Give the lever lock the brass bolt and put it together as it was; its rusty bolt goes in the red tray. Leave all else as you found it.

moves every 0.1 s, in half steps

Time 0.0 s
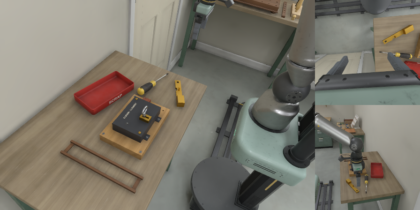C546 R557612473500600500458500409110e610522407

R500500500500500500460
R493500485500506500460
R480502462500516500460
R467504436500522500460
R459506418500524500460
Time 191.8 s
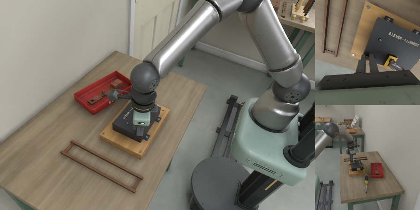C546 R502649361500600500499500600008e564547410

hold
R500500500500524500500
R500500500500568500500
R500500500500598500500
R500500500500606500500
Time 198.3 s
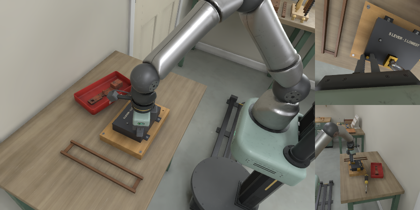C546 R502649361500600500499500600014e564547409

R500500500499500502500
hold
hold
R500500500501500498486
hold
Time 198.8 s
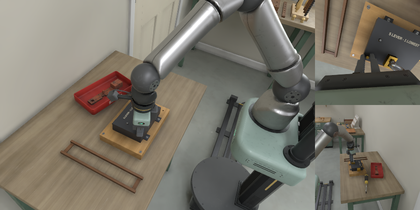C546 R502649361500600500499500600008e564547409

R500500500
hold
R500500500500524500500
R500500500500568500500
R500500500500598500500
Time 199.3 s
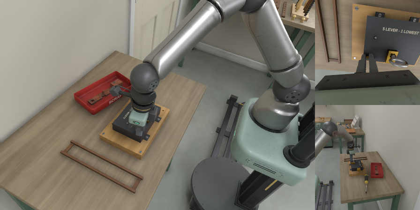C546 R502649361500600500532500595008e565546407

R500500500500606500500
R500500500500608500500
R500500500500608500500
R500500500500606500500
R500500500501606498500
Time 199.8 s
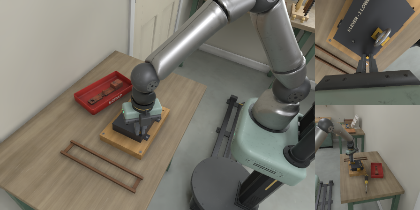C546 R502649361500600499598500521008e569542399

R500500500501608498500
R500500500500608500500
R500500500500606500500
R500500500501606498500
R500500500501608498500
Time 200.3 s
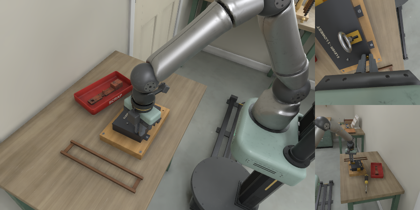C546 R502649361500600499569499427008e571540390

R500500500500608500500
R500500500500608500500
R500500500501606498500
R500500500501606498500
R500500500500608500500
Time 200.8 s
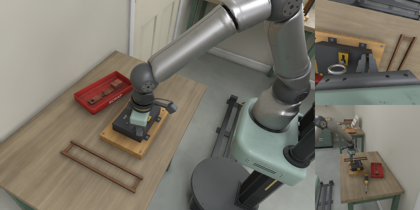C546 R502649361500600499473500404008e573540382

R500500500500608500500
R500500500500606500500
R500500500501606498500
R500500500501608498500
R500500500500608500500
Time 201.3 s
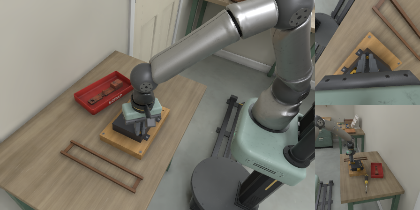C546 R502649361500600499404500474008e576540374

R500500500502608501500
R500500500501608498500
R500500500500606500500
R500500500500606500500
R500500500501608498500
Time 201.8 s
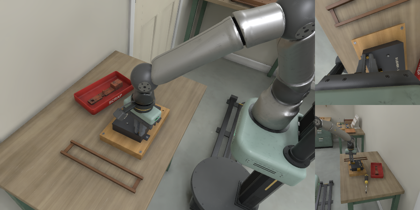C546 R502649361500600499428501569008e578542366

R500500500501582498510
R500500500502538501506
hold
R500500500500500500500
R500500500500476500500
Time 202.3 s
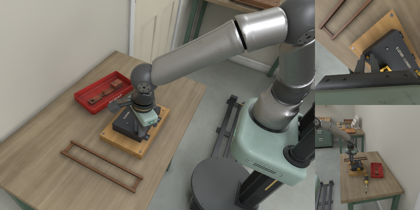C546 R502649361500600500449500586014e578543362

R500500500500432500500
R500500500500402500500
R499500502500394500500
R500500500500392500500
R500500500500392500500
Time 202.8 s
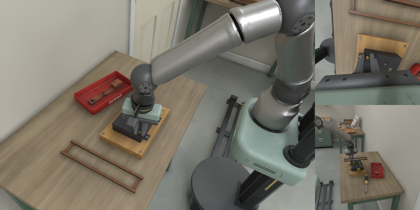C546 R502649361500600500400500508014e577541370

R500500500500394500500
R500500500498392499500
R500500500498392499500
R500500500499392502500
R501500498499392502500e495498521
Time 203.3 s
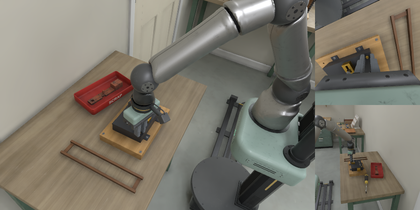C546 R502649361500600499442499418014e575540378

R502500501500394500500
R500500500500394500500
R499500502500394500500
R500500500500392500500
R500500500500392500500
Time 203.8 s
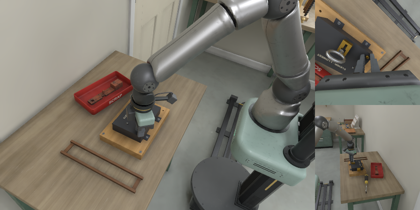C546 R502649361500600500540500408014e572540386

R500500500500394500500
R500502500500392500500
R500500500500392500500
R500500500499394502500
R500500500499394502500
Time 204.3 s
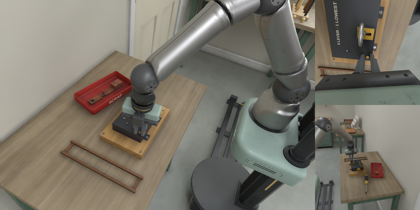C546 R502649361500600499599500487014e570541394

R500500500500392500500
R500500500500394500500
R500500500500394500500
R500500500500392500500
R500502500500392500500
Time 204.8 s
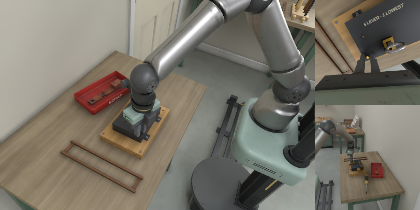C546 R502649361500600500562500578014e567544403

R500500500499394502500
R500500500499392502500
R500500500500416500500
R500500500500462500500
hold
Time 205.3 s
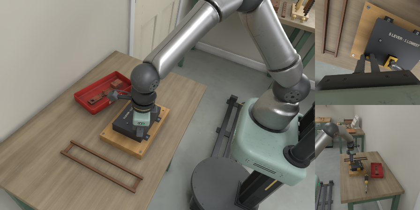C546 R502649361500600500498500600014e564547410

hold
R500500500500500500486
hold
hold
hold
R500500500500508500500
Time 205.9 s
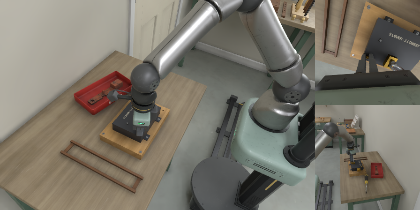C546 R502649361500600500498500600008e564547410

R500500500500544500500
R501500498501582498500
R501500498501598498500
R501500498500602500500
R501500498500602500500
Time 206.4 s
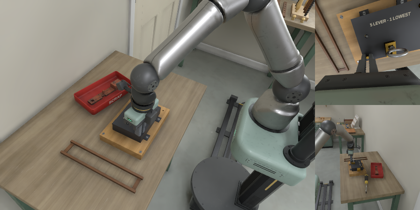C546 R502649361500600500565500576008e567544403

R501500498500602500500
R501500498500602500500
R501500498498602499500
R501500498498600499500
R501500498501600498500
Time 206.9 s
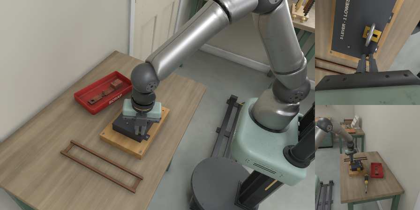C546 R502649361500600499599500489008e570541395

R501500498501602498500
R501500498500602500500
R498500499500602500500
R498500499500602500500
R498500499500602500500
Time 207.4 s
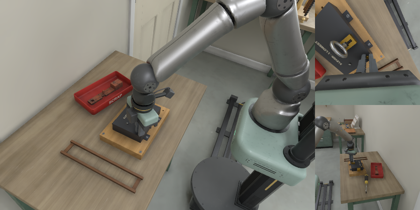C546 R502649361500600500546500411008e572540387

R498500499500602500500
R500500500500600500500
R500500500500600500500
R500500500500602500500
R500500500500602500500
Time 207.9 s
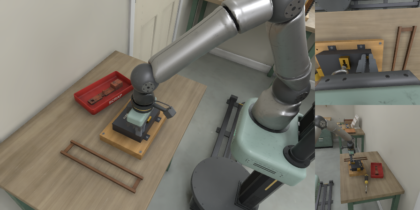C546 R502649361500600500453500412008e574540380

R500500500500602500500
R500500500501602498500
R500500500501602498500
R500500500500602500500
R500500500500602500500
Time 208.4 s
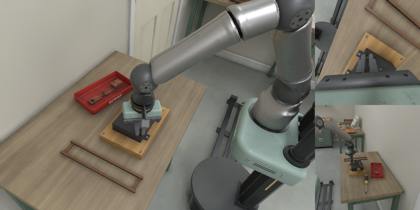C546 R502649361500600500401500489008e576540372

R499500502500596500510
R500500500500558500506
R500502500500520500500
R500502500
hold
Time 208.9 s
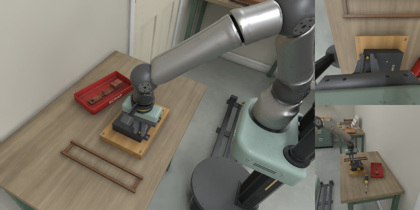C546 R502650361500600499406501535014e577541368

hold
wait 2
R500480500
R501458498500500500540
R498436489500500500540
R495422479500500500540
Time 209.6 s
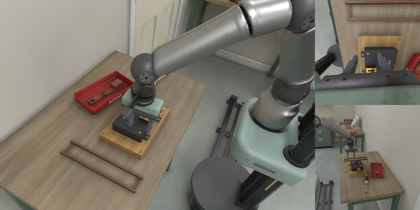C546 R502641360500600499406501535054e580539369

R495416472500500500540
R497418473500500500536
R496438481
R497462486
R498482492
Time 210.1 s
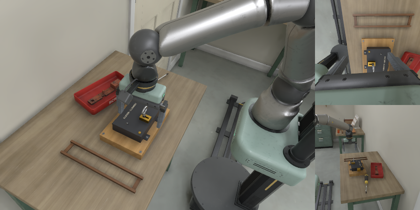C546 R501622354500600499406500535110e585535370

hold
hold
hold
hold
hold
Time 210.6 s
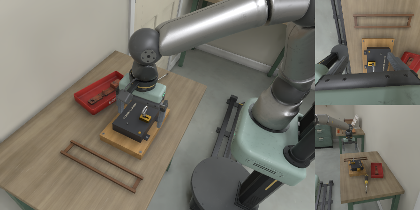C546 R501622354500600499406500535110e585535370

hold
hold
hold
hold
hold
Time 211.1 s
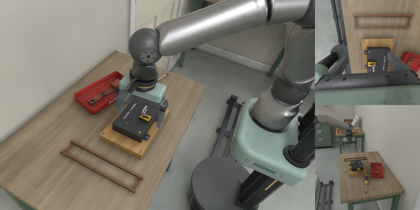C546 R501622354500600499406500535110e585535370

done
